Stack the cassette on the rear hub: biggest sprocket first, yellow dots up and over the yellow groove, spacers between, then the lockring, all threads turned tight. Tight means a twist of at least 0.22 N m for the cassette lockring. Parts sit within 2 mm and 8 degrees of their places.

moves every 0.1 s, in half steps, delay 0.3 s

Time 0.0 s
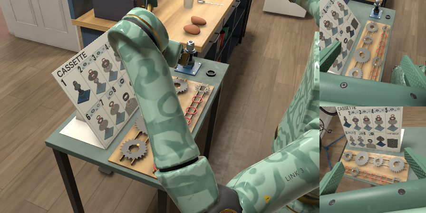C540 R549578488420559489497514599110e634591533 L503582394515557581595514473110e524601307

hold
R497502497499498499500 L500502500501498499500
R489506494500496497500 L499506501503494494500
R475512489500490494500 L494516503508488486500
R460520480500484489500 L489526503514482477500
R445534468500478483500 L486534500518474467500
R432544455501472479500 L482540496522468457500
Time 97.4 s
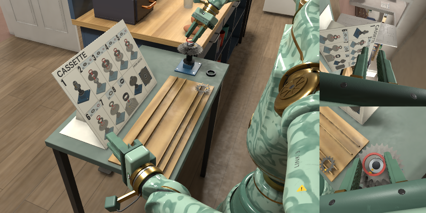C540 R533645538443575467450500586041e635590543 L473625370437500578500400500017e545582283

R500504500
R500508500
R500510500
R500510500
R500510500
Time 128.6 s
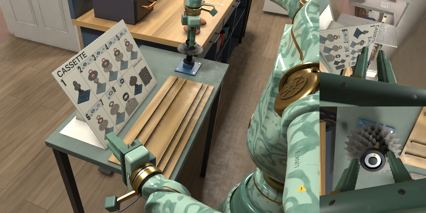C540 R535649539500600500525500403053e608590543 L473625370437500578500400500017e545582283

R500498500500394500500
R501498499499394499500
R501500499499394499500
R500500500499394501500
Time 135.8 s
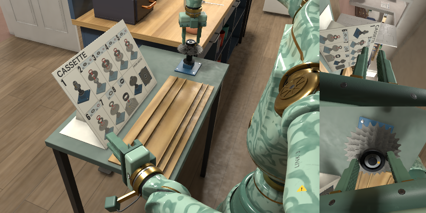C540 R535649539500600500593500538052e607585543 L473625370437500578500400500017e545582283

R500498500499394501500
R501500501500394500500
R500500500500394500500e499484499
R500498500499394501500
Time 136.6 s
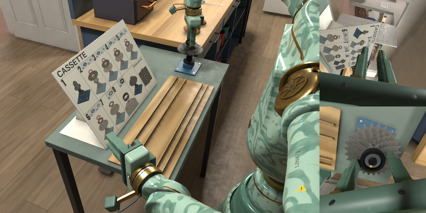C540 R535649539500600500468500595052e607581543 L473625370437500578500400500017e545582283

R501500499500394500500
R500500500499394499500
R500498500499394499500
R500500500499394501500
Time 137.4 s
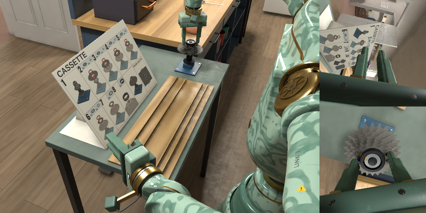C540 R535649539500600500407500464052e606579542 L473625370437500578500400500017e545582283

hold
hold
hold
R501500499500524500487
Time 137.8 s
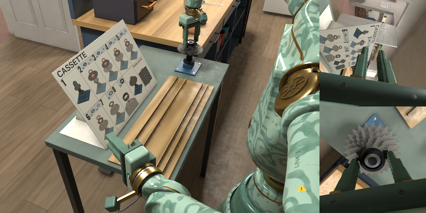C540 R535649539500600500420500440052e606577542 L473625370437500578500400500017e545582283

R500500500500550500500
R501498501500576500500
R500498500500596500500
R500498500501604499500
R500500500501606499500
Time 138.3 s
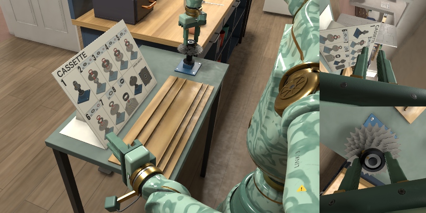C540 R535649539500600500404500471043e606578542 L473625370437500578500400500017e545582283

R501500501500606500500
R501498501500606500500
R501498501501606499500
R501500501501606499500
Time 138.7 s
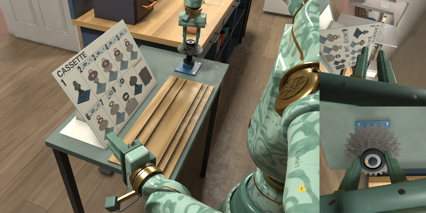C540 R535649539500600500412500548043e606580543 L473625370437500578500400500017e545582283

R501500501500606500500e497502500
R503500500500608500500
R503498500501608499500
R503498500501606499500
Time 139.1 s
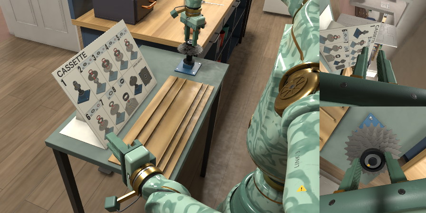C540 R535649539500600500473500596043e607582543 L473625370437500578500400500017e545582283

R503498500501606499500
R501498499503606500500
R501498499501606499500
R501500499501606499500
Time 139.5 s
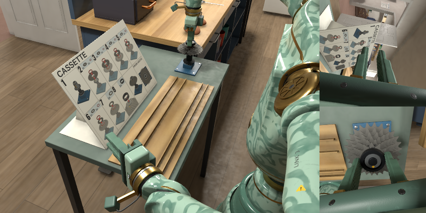C540 R535649539500600499543500591043e607584543 L473625370437500578500400500017e545582283

R501500499501606499500
R501500499500606500500
R501500499500606500500e500504500
R501500499500606500500
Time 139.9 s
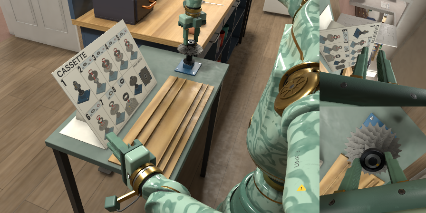C540 R535649539500600500595500532043e607586543 L473625370437500578500400500017e545582283

R501500499500606500500
R501498499500606500500
R500498500500606500500
R500498500500606500500
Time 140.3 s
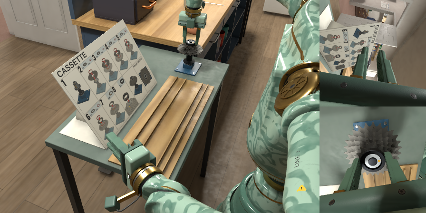C540 R535649539500600500584500445043e608588543 L473625370437500578500400500017e545582283

R500498500500606500500
R500498500500600500500
R500498500500562500500
hold
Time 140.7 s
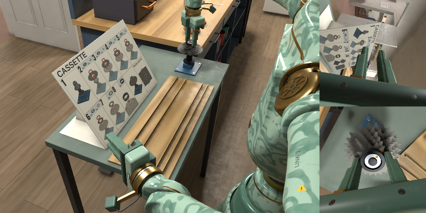C540 R535649539500600500528500404043e608590543 L473625370437500578500400500017e545582283

hold
R500498500500500500500
R500498500500496500510
R500498500500478500509
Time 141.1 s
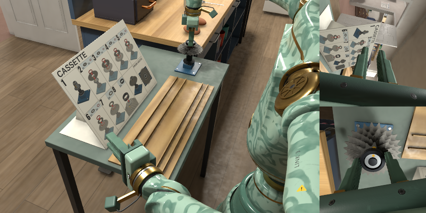C540 R535650539500600500491500400043e608591543 L473625370437500578500400500017e545582283

R500500500500452500500
R501500499500424500500e499484501
R501500499500404500500
R501498501500396500500
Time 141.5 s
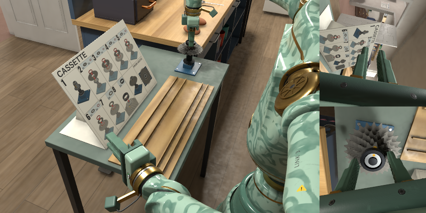C540 R535650539500600500517500401052e608591543 L473625370437500578500400500017e545582283

R503500500500394500500
R501500499500394500500
R500500500500394500500
R500498500499394499500
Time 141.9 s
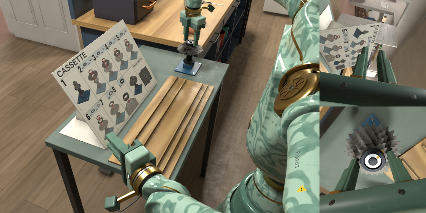C540 R535649539500600500575500434052e608588543 L473625370437500578500400500017e545582283

R500498500499394499500
R500500500499394501500
R500500500499394501500
R501498499500394500500e496484499
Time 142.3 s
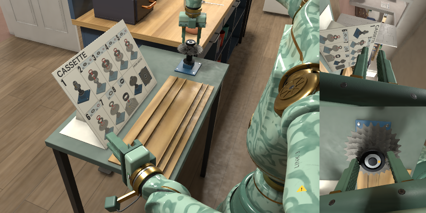C540 R535649539501600500600499509052e607586543 L473625370437500578500400500017e545582283

R501498499500394500500
R500498500499394501500
R501500501499394501500
R501500501500394500500
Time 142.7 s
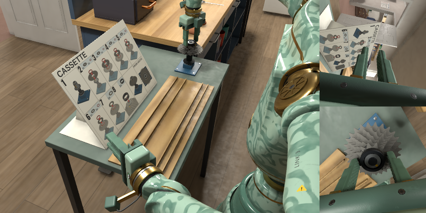C540 R535649539500600500563500578052e607584543 L473625370437500578500400500017e545582283

R501500499500394500500
R500498497500394500500
R500498500500394500500
R501498501499394501500
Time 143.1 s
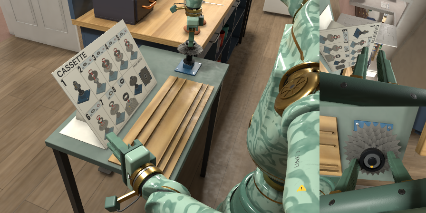C540 R535650539500600500487500599052e607582543 L473625370437500578500400500017e545582283

R501500501497394500500
R501500499499394499500e499486499
R500500500500394500500
R500498500500394500500
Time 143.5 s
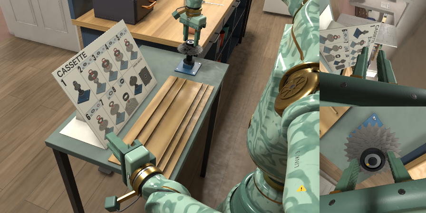C540 R535649539500600500420500559052e607581543 L473625370437500578500400500017e545582283

R500498500500394500500
R501500499499394501500
R501500499499402501500
R500498500500440500500
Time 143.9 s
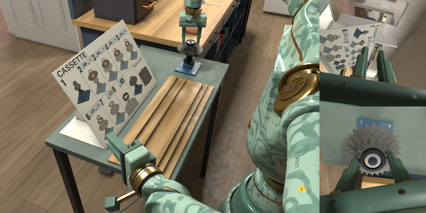C540 R535649539500600500401500483052e606579542 L473625370437500578500400500017e545582282

R500498500501478499500
hold
hold
R500500500500524500484
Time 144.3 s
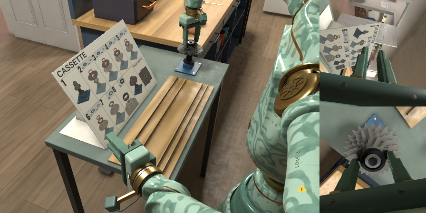C540 R535649539500600500420500440052e606578542 L473625370437500578500400500017e545582282

R500500500500552500500
R500498500500578500500
R500498500500596500500e503498500
R500498500500604500500
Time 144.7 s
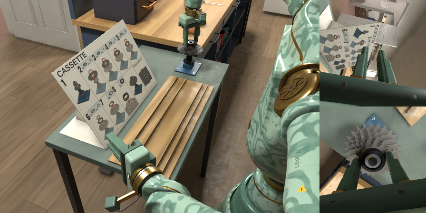C540 R535650539500600500410500456043e606578542 L473625370437500578500400500017e545582282

R500498500500606500493
R501498501500606500504
R501498501501606499500
R501498501501606499500
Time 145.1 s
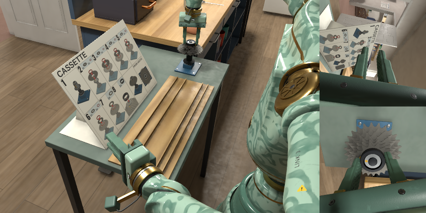C540 R535650539500600500404500530043e606579542 L473625370437500578500400500017e545582283

R500498500501606499500
R501498499500606500500
R501498499501606501500
R503498500501606499500
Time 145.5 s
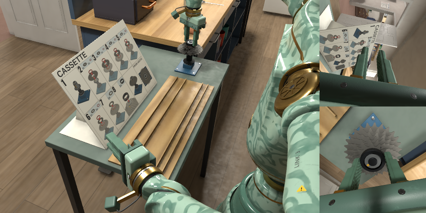C540 R535650539500600500464500593043e606581543 L473625370437500578500400500017e545582282

R503498500501606499500
R501498499501606499500
R501498499503606500500e500500500
R501498499503606500500
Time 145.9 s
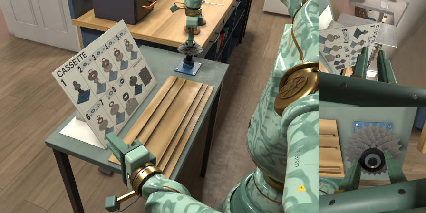C540 R535650539500600499533500594043e607584543 L473625370437500578500400500017e545582283

R501498499501606499500
R501498499501606499500
R501498499501608499500
R501498499500606497500
